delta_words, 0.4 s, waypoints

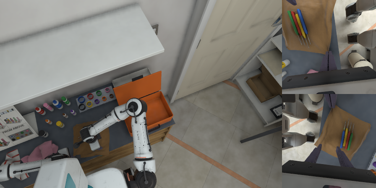R -278 1201 192, 1 100 -1, -42 1 91, 63. L -439 1254 102, -5 99 13, 36 14 -92, 2. Base. Camera 1281, 0 91 40, 100 1 0

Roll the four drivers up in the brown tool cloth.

R left 56 down 9 away 50 ccw 2 tipleft 1 open 11 L right 0 open 1 B500500500
